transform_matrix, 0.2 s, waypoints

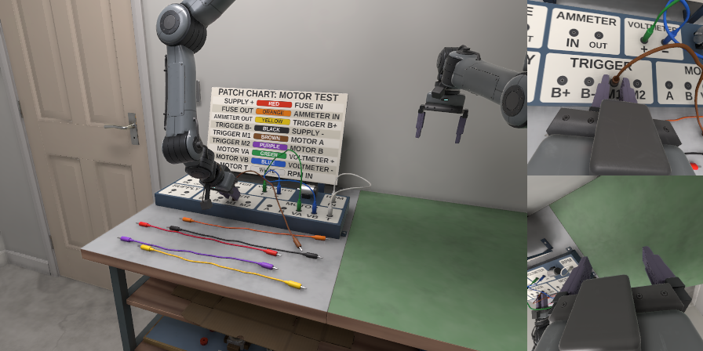R 369 -78 1122, 1 2 -100, 1 -100 -2, 94. L 55 439 929, 71 5 -70, 8 -100 0, 22. Base. Camera -732 -156 1353, 80 49 -34, 52 -85 1
right matrix: 1.000 0.014 0.005 0.369 0.014 -1.000 0.021 -0.078 0.005 -0.021 -1.000 1.122; gripper: 0.094
left matrix: 0.699 0.077 0.711 0.055 0.057 -0.997 0.051 0.439 0.713 0.005 -0.701 0.929; gripper: 0.022
base: 0.000 0.000 0.000

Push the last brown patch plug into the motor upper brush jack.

right matrix: 1.000 0.007 0.005 0.369 0.007 -1.000 0.015 -0.079 0.005 -0.015 -1.000 1.121
left matrix: 0.701 0.075 0.709 0.044 0.057 -0.997 0.049 0.438 0.711 0.005 -0.703 0.934
